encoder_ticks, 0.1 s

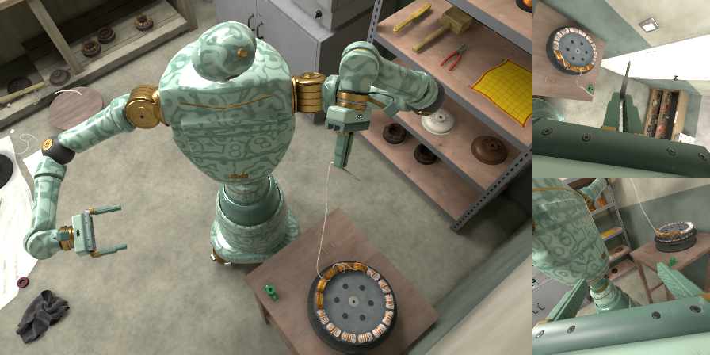R joints 24 72 -24 86 -70 122 -131, 350 -345 320, -22 96 -18, 97 20 -13, 110. L joints 126 66 -59 122 148 -125 -31, 363 265 617, 66 -21 -72, 45 -66 60, 7. Torso joints 402. Base. Camera 809 109 1380, -48 -1 -88, 6 100 -5
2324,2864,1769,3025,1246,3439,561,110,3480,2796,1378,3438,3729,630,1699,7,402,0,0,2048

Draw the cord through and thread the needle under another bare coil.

2324,2863,1769,3025,1246,3439,561,110,3431,2816,1341,3505,3718,648,1732,0,402,0,0,2048
